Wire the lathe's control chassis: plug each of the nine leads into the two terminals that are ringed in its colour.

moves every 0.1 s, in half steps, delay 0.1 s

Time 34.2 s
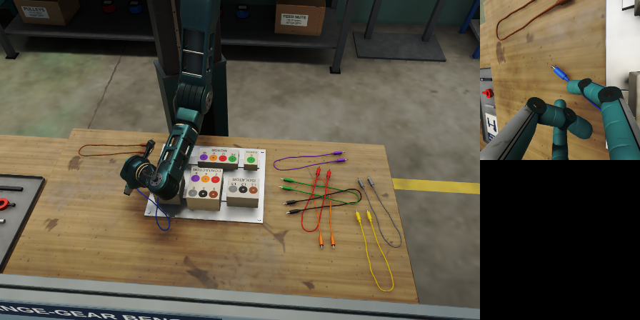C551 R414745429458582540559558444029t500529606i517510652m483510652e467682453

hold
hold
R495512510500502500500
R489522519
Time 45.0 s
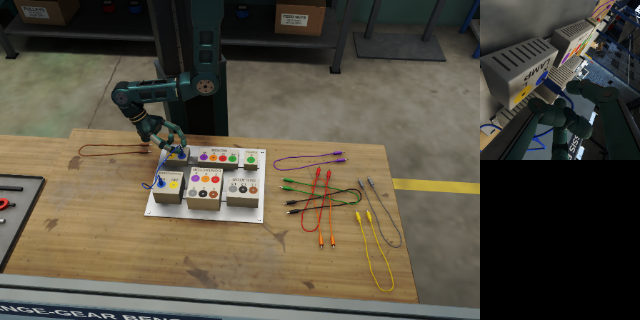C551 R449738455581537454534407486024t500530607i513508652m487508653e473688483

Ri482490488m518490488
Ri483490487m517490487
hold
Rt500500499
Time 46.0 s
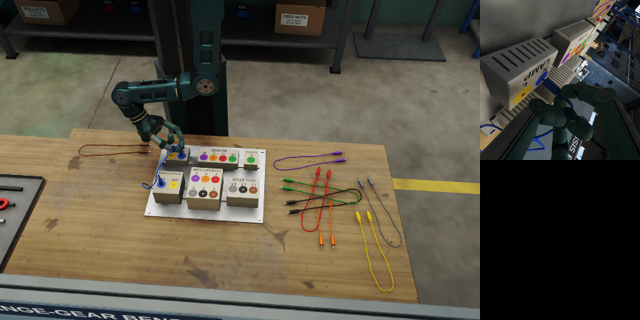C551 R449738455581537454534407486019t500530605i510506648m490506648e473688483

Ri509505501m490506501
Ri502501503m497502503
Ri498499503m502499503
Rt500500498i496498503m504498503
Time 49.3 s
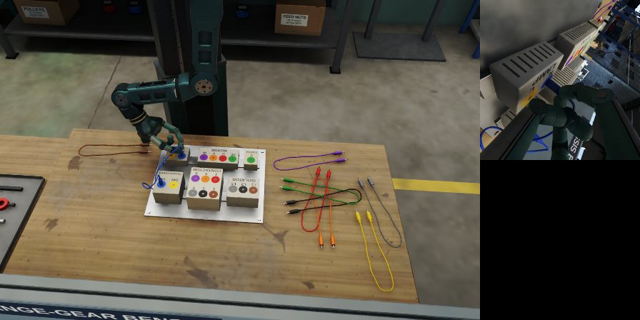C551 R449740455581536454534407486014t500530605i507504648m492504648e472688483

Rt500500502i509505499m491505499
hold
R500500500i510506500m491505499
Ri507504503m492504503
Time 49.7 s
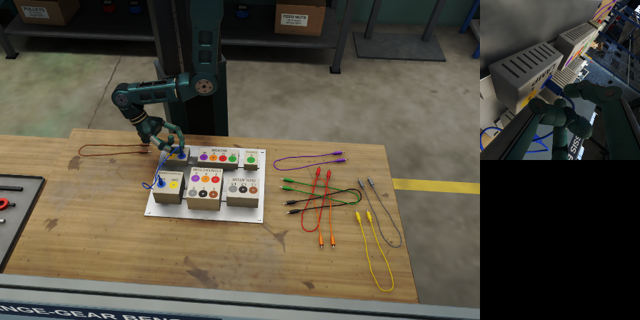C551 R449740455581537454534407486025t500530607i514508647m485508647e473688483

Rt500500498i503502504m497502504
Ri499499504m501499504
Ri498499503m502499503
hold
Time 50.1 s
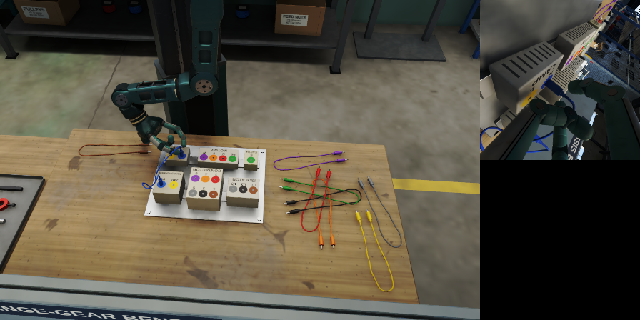C551 R449740455581537454534407486031t500530605i518510651m482511651e473688483

Rt500500501
hold
Rt500500501
R498498502t500500501
R488494507498500502500
R475490514494500504500
R465484520481502515500
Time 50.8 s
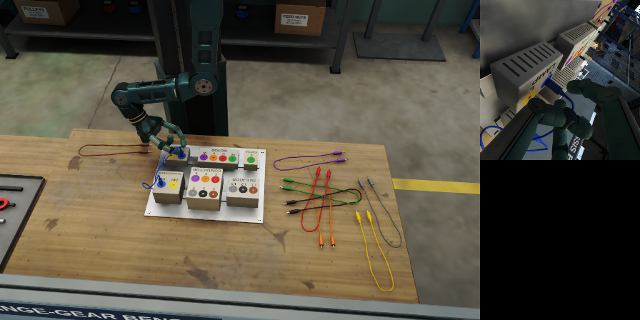C551 R448740456581537454534407486030t500530606i517510652m482510652e472688483

R464478525466502528500
R469468522463500539500
R477460518467500540500
R489460509478500528500
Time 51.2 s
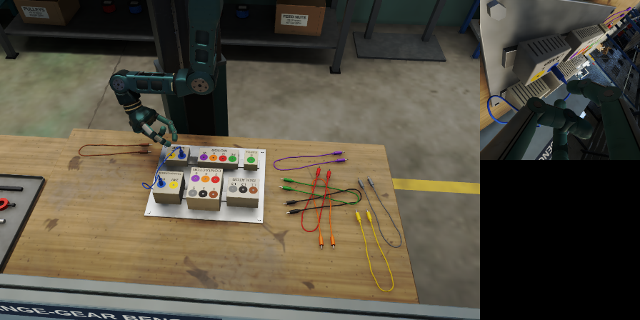C551 R440735460573540445551414504030t500530607i517510652m482510652e472688484

R496466502491500513500
R500480500
R500492500
hold
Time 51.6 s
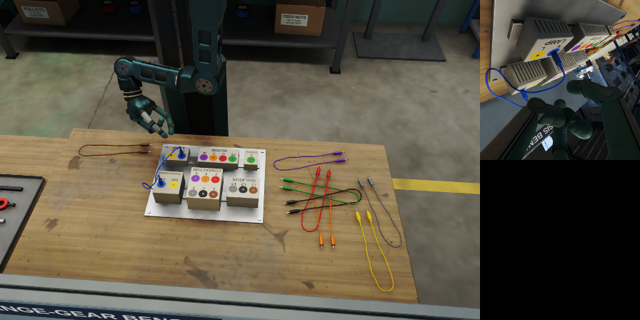C551 R439728461567545441562422512030t500530606i517510652m482510652e475688483

hold
hold
B495500500
B487500500
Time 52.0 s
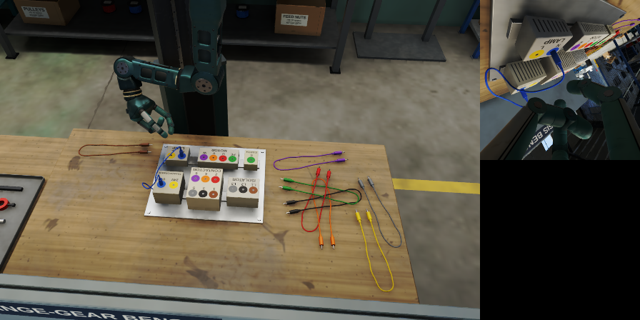C551 R439728461568544441561422512030t500530607i517510652m482510652e475688483

B477500500
B468500500
R496500506498500500500 B460500500
B452500500
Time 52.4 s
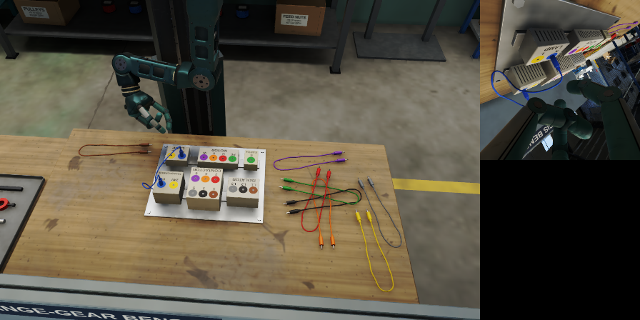C551 R436728468568544441561422512030t500530606i517510652m482510652e472688491

B445500500
B439500500
B435500500
B431500500
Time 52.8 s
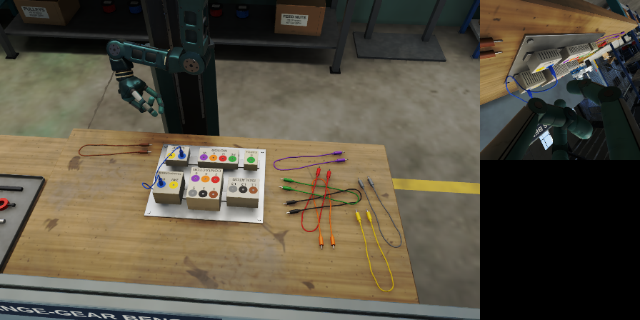C551 R426728489568544441561422512030t500530607i517510652m482510652e463688511

B429500500
B428500500
B429500500
B430500500
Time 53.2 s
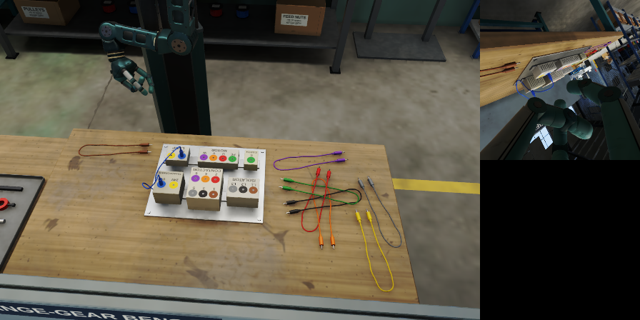C551 R414728516568544441561422512030t500530606i517510652m482510652e450688538

B433500500
B438500500
B443500500
B450500500
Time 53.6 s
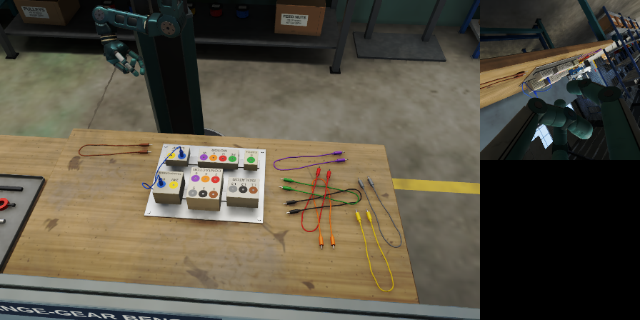C551 R402728542568544441561422512030t500530606i517510652m482510652e439688564

B457500500
B465500500
B474500500
B483500500
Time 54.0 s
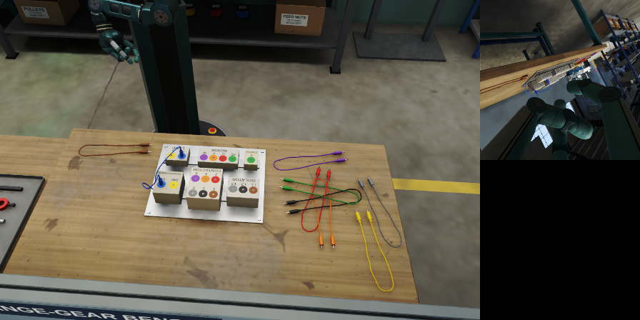C551 R395728560568544441561422512030t500530607i517510652m482510652e431688581

hold
R502500496 B502500502
B511500507
B520500512
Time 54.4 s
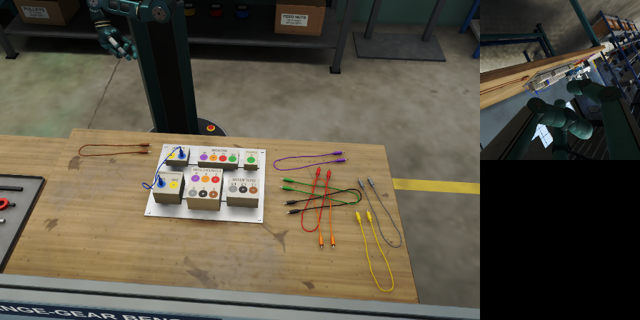C551 R393728563568544441561422513030t500530606i517510652m482510652e429688585

B529500517
B537501521
B545501526
B551501529
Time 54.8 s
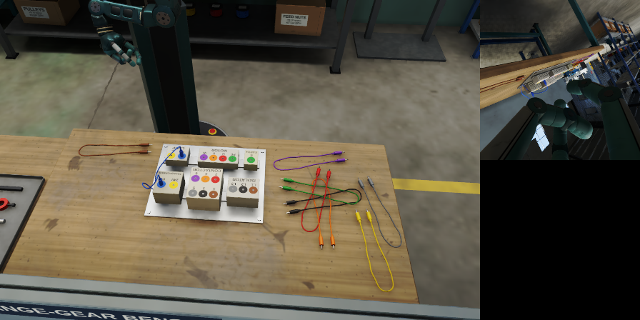C551 R399728552570544444561422515030t500530607i517510652m482510652e435688575

B557502533
B563502537
B567502537
B570502538
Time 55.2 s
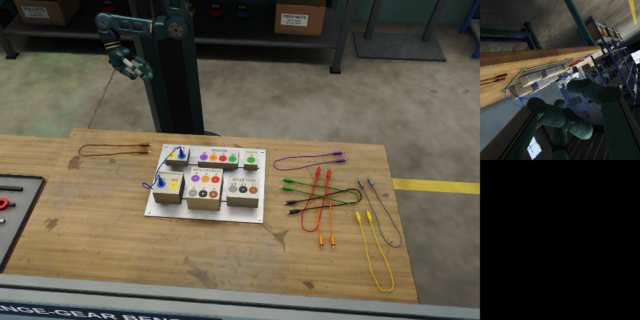C551 R415728529575544451559422521030t500530606i517510652m482510652e448688555

B572503542
B573503543
B573503541
B571503539
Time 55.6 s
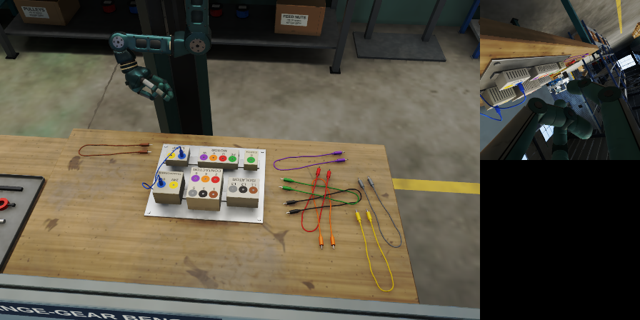C551 R438728501581544461556422528030t500530607i517510652m482510652e468688532

B569503539
B566503537
B562502534
B556502530
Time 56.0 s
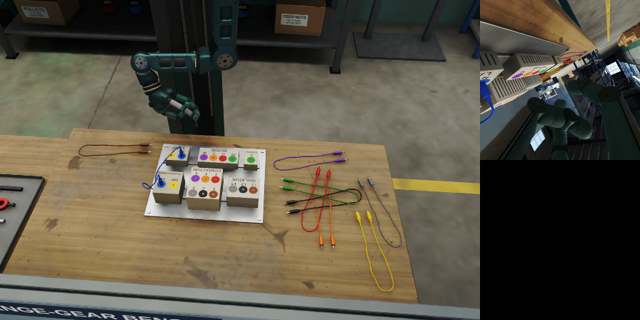C551 R464728478585544470553422534030t500530606i517510652m482510652e489688512

B549502527
B542501524
B535501518
B527501514
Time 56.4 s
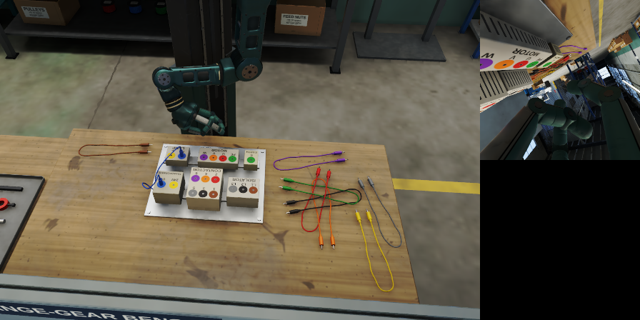C551 R484728462587544478550422538030t500530607i517510652m482510652e506688499

B518501510
B509500505
hold
hold
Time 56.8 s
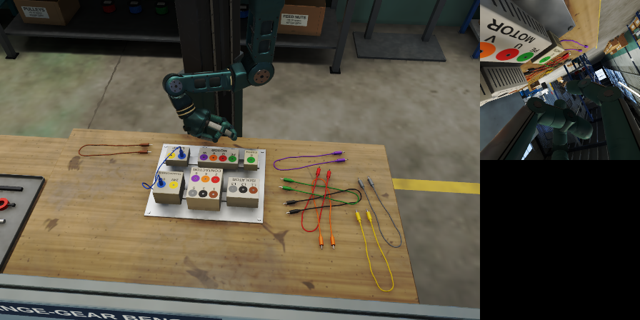C551 R492728457587544480549422540030t500530607i517510652m482510652e513688494

hold
hold
hold
hold
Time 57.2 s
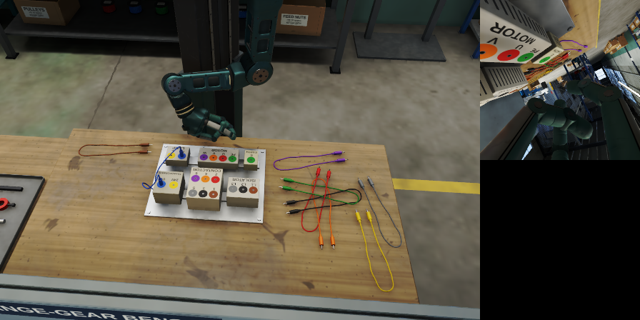C551 R491728457588544480548422540030t500530606i517510652m482510652e513688494

hold
hold
R500500500
R513502489506500502500
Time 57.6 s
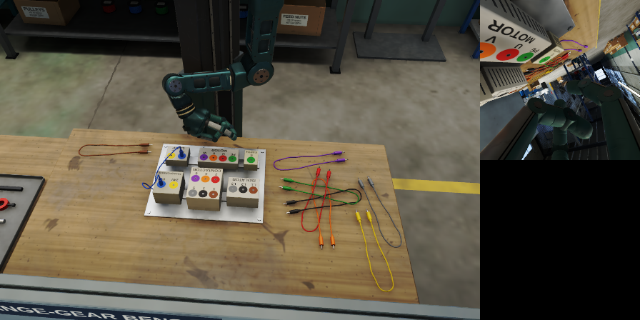C551 R492728457588544480548422540030t500530607i517510652m482510652e513688494

R528504476514500503500
R545506461525500508500
R555508450533500514500
R559508448537498519500
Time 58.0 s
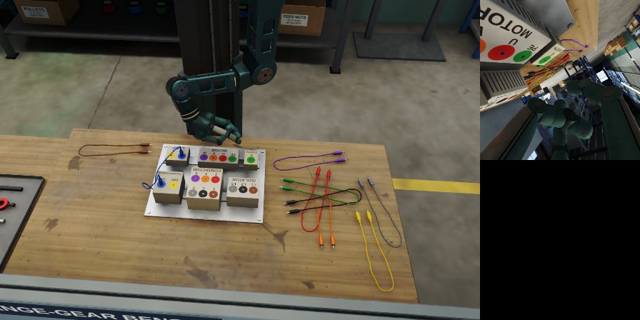C551 R497729453586548485550420532030t500530606i517510652m482510652e516688495

R557506450538498523500
R553506452534496530500
R551506454528496534500
R551506454525492536500
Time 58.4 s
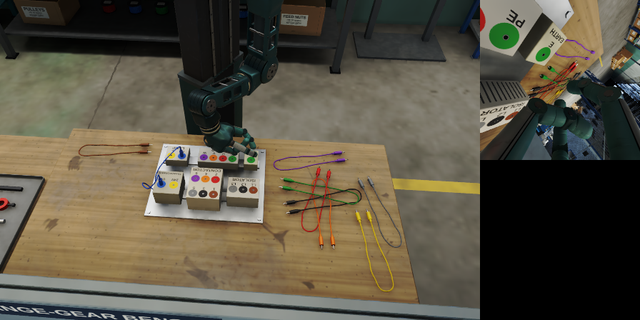C551 R509731443576565502564424512030t500530607i517510652m482510652e516688496

R551504454519490541500
R553506448511486547500
R552508444501482550500
R556508444496476552500
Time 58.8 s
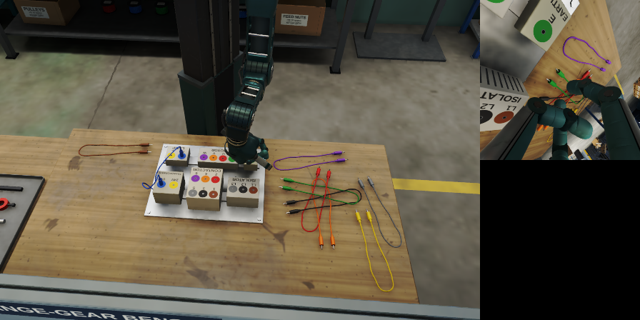C551 R519733433552584517584446508030t500530606i517510652m482510652e514688489

R561506450492470557500
R565506459488466559500
R568508467484460557500
R568508465473452552500
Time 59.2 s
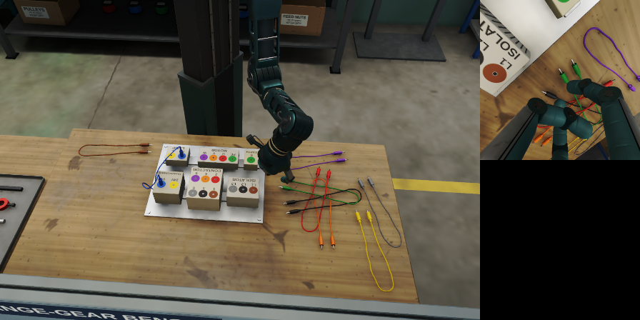C551 R530735423511598518595484529030t500530606i517510652m482510652e520686480

R563510460465446545500
R559510456460442537500
R557512456460438529500
R557514456461432523500
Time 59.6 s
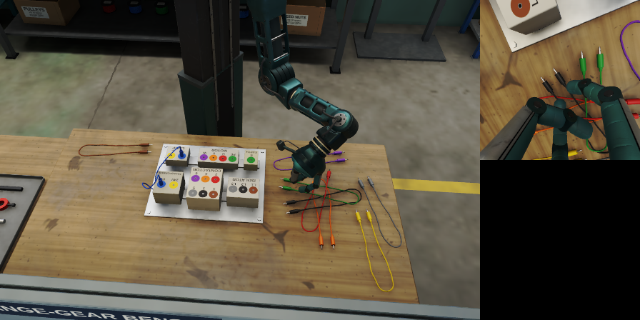C551 R543737414474596492576525560030t500530607i517510652m482510652e528686480

R557514454463430517500
R559516450465428510500
R560518446468426506500
R564524439474430502500
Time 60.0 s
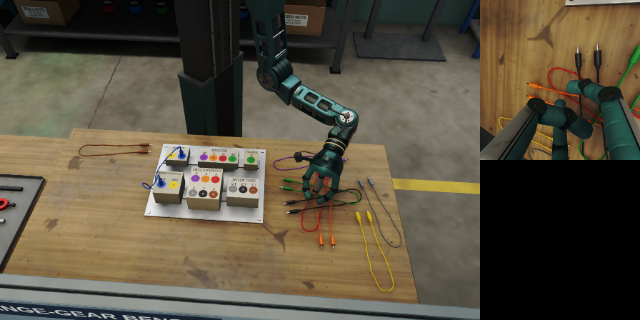C551 R555739403476585454535552578030t500530606i517510652m482510652e526687485

R562530438480440499500
R539534455488462499500
R514532475
R499520490
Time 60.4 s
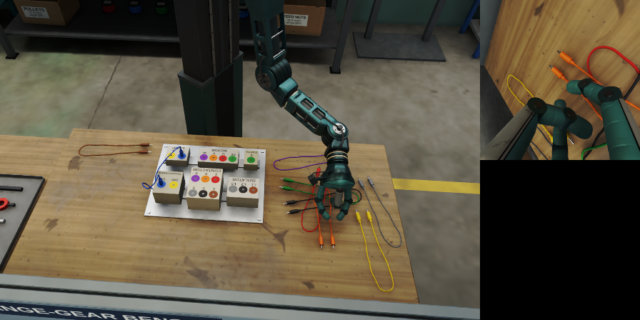C551 R568745391498577436501564577030t500530607i517510652m482510652e526687484

hold
hold
hold
hold
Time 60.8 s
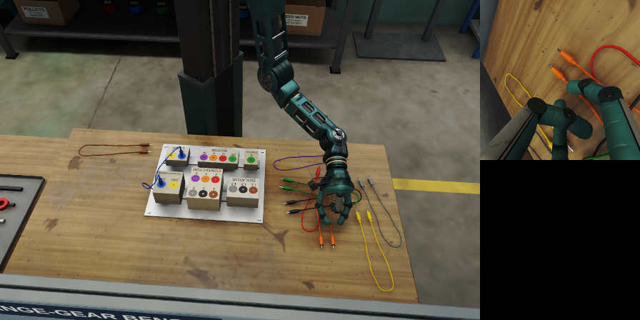C551 R568747390499576435501565576030t500530606i517510652m482510652e527686483

hold
R497510486500502500500
R494518474502504500500
R494524470
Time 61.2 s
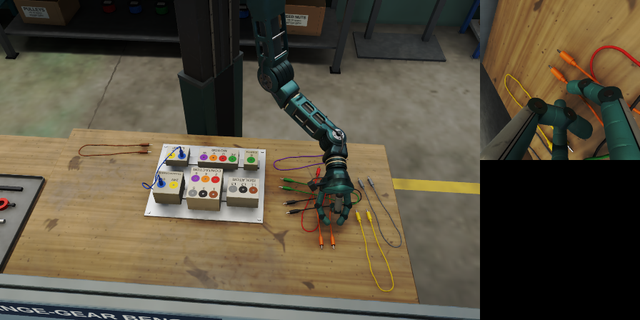C551 R568748389498576436502565576030t500530607i517510652m482510652e528686482

R494524474500502500500
R497524482500502500500
R497520488
R500516494
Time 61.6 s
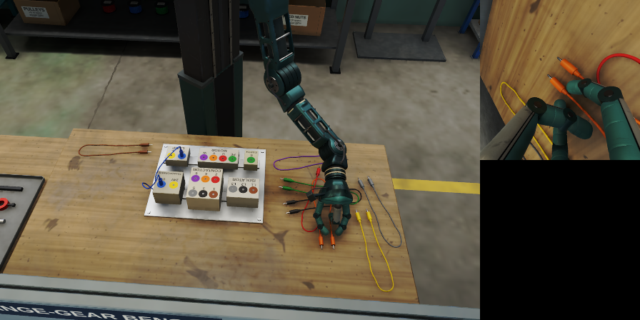C551 R567753384497577436503564577030t500530606i517510652m482510652e532684476

R500512498m500500501
Ri502501502m498501502
Ri503502503m497502503
Rm495503503
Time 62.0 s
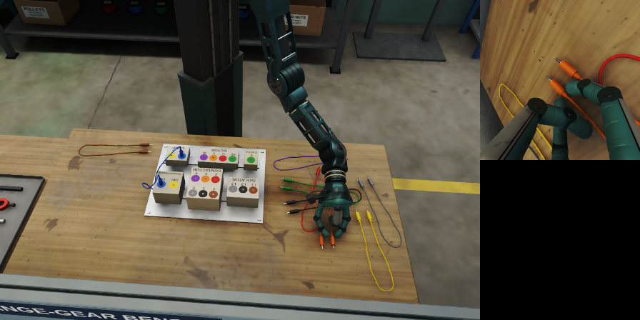C551 R567754383497576436504565576027t500530606i516509651m485509652e534683473

R498512500i505503503m494504503
Ri507504503m492505503
hold
Ri495497500m505497500
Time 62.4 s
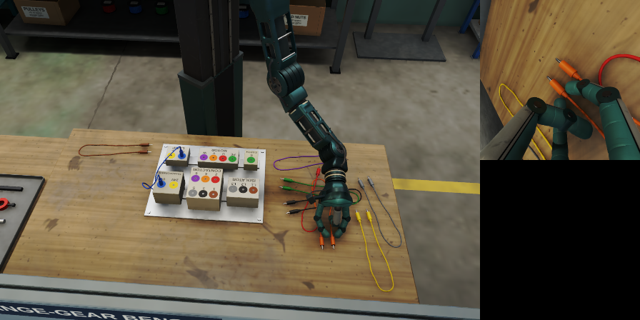C551 R567754383497576436504565576027t500530607i515509652m485509652e534683473

Ri489494494m511494494
hold
Ri497497497m503497497
Ri499500500m501500500
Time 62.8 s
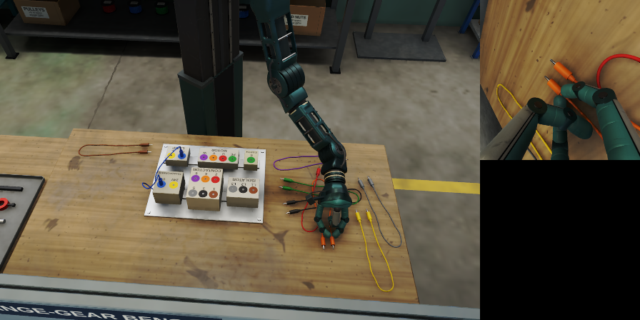C551 R567755383497577436503564577017t500530606i509505649m491505649e534683473

Ri500500501m500500501
Rt500499498i499500500m501499500
hold
hold
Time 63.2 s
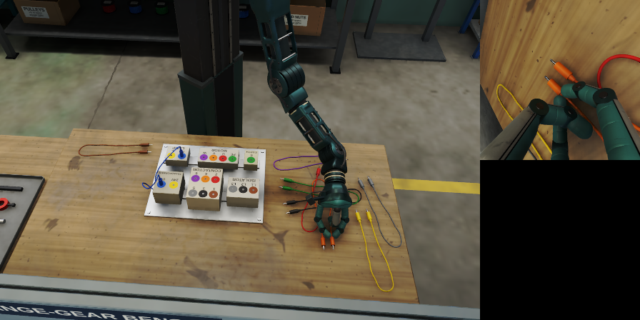C551 R567755383497577436503564577017t500529606i509505649m491505649e534683473

hold
R500506500i496498498m504498498
R500510498t500501501i495497497m506497497
Rt500501502i494496497m506496497
R500506500
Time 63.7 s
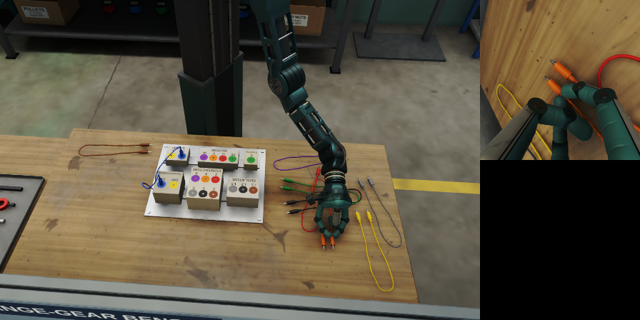C551 R567755383497577436503564577016t500529605i509505649m491505649e535683473

R500494500i495497497m505497497
R500478502
R500464500t500500498i494497496m506497496
R500462502i493496496m507496496
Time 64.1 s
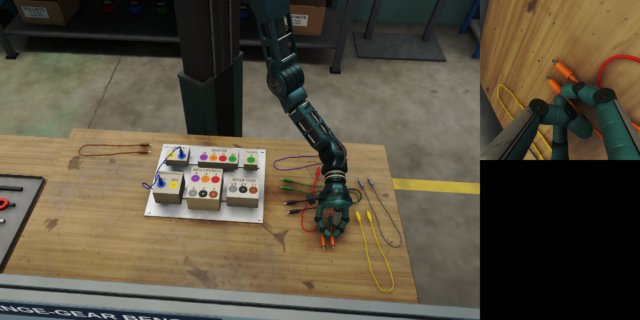C551 R567754383497577436503564577017t500530607i509505649m491505649e533684474

R500476502i492496495m508496495
R500492502
hold
hold
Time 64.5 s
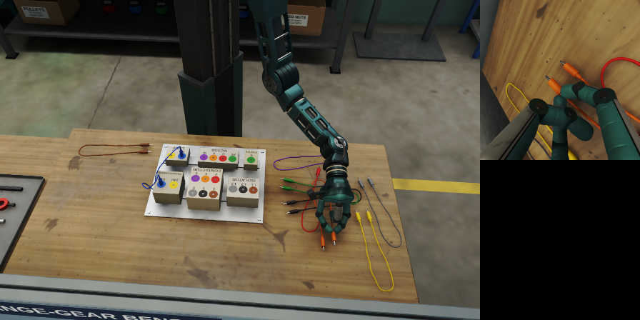C551 R567749383497577436503564577016t500530605i509505649m492505649e531685477

hold
hold
R500486502
R500474504500500498500
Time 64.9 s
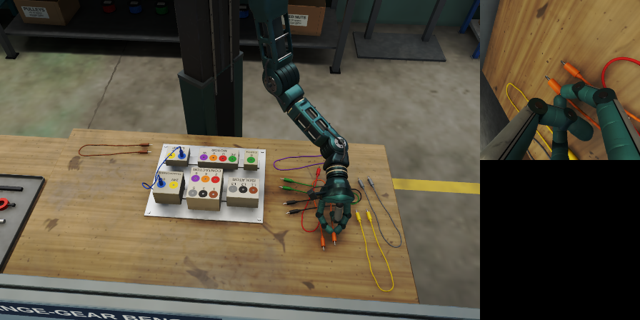C551 R567749383497577436503564577016t500530605i509505649m492505649e531685477

R501456510499504492500
R499442518499508488500
R502432526499512484500
R500430530501514480500
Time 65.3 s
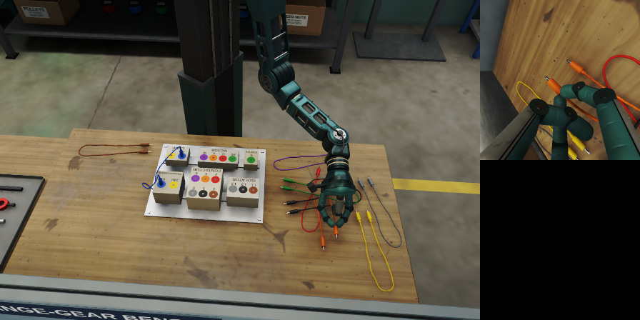C551 R567740385499577436508564577016t500530605i509505649m492505649e527686482

R500428532500514478500
R500430532498516478500
R502430532498518476500
R502428530498518474500
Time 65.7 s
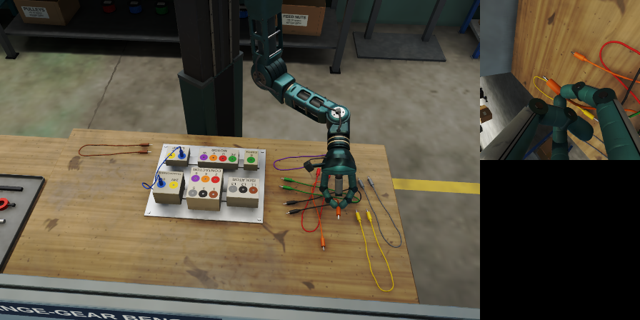C551 R567725392504577436526561575016t500530605i508505648m492505649e522687488

R502428532498518474500
R502428532498520472500
R502430532498520470500
R502430530496520470500
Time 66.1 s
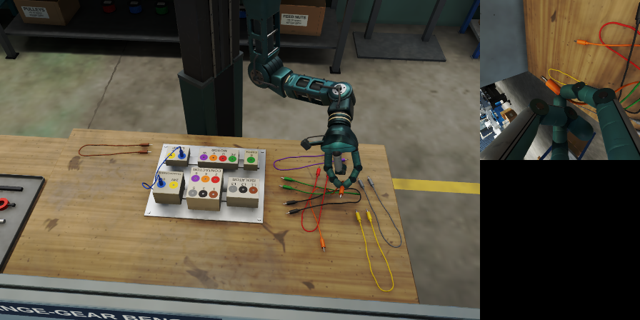C551 R568710399510574434547555569016t500529605i508505648m492505649e520688491

R504428530496522470500
R504428528496524470500
R506428526494524468500
R506428526494524468500
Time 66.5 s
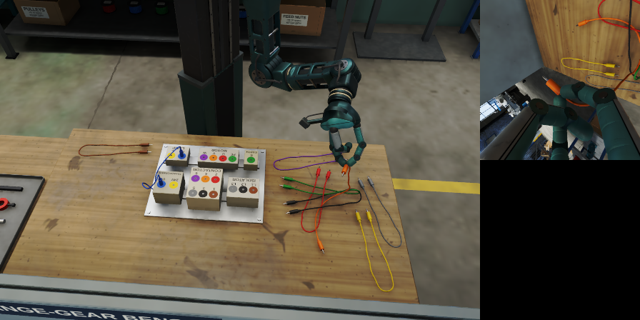C551 R568695405516570430568543559016t500530605i508505648m492505649e521688490

R506428528492522468500
R506428528490522469500
R506428526488522467500
R508426526486520467500
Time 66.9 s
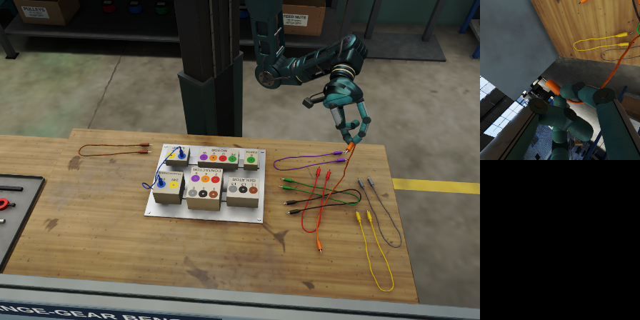C551 R570679411519561423585528544016t500530605i508505648m492505649e526687489

R508428526482518469500
R508428524478518469500
R508428524472518472500
R510428523470516474500
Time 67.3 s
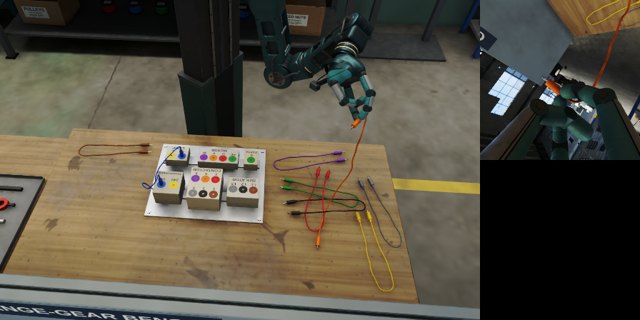C551 R571663416521546413595511529016t500530605i508505648m492505649e533686488

R508430524468516476500
R508430524466516476500
R504430526466518476500
R500432530466518478500
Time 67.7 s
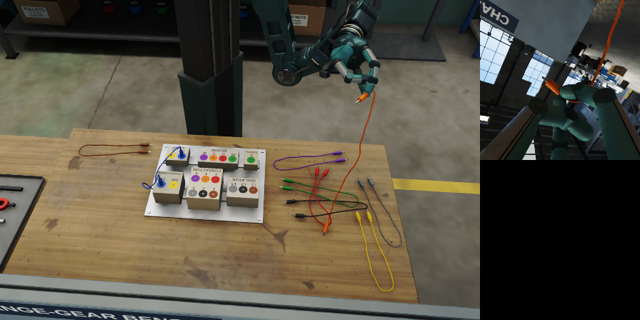C551 R573648421516521404599498516016t500530605i508505648m492505649e538684489

R492438533467516480500
R486446533469514484500
R484460527477510488500
R485476519483506491500
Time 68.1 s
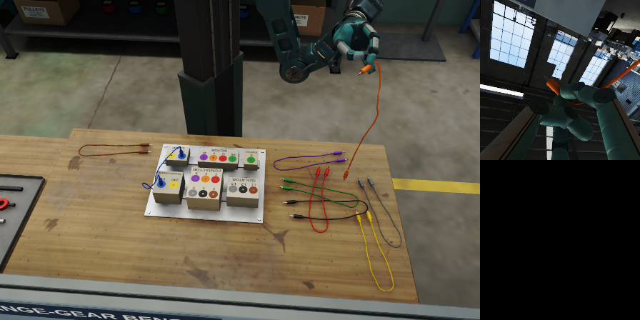C551 R571634427505497400599486506016t500529605i508505648m492505649e543683491

R491488509
hold
hold
hold
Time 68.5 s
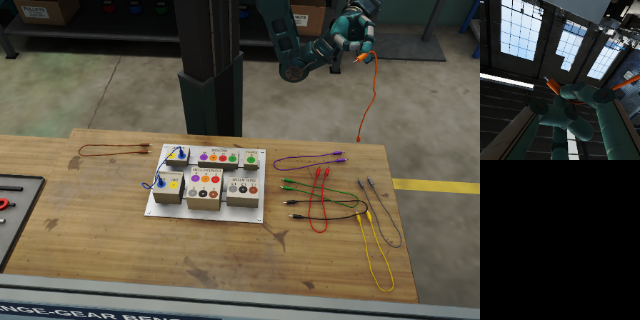C551 R569630430503489401598482504016t500530605i508505648m492505649e542683492

hold
hold
hold
hold
